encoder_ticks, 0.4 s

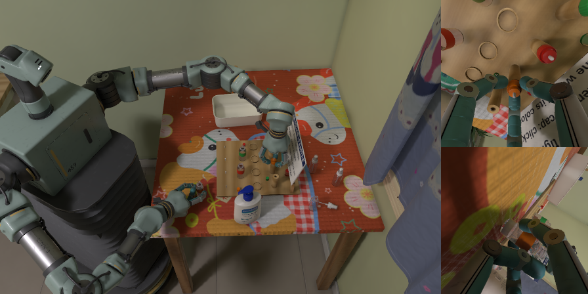R joints 69 20 -102 112 -166 28 -135, 407 169 24, 17 88 -45, 15 43 89, 29, tips 0 28 102, 19 5 151, -19 9 152. L joints 93 44 -98 63 -118 103 84, 601 387 80, 0 0 -100, -13 99 0, 20, tips 0 17 147, 16 -9 147, -16 -9 147. Torso joints 251. Base. Camera 836 -369 1102, -33 54 -77, 87 48 -3
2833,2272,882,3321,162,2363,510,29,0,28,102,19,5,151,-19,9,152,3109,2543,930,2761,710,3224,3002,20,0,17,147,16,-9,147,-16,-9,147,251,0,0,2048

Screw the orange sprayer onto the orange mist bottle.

2833,2269,879,3318,165,2364,511,14,0,28,102,0,2,144,0,2,144,3109,2543,930,2760,710,3224,3001,2,0,11,145,11,-6,145,-9,-5,145,251,0,0,2048
